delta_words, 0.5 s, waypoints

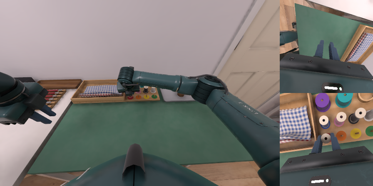R -61 379 431, -3 86 50, 100 -2 9, 27. L -324 285 190, -1 99 15, -4 -15 99, 18. Base. Camera 437, 0 66 75, 100 0 0

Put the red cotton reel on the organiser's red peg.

R down 9 close 3 B500500500
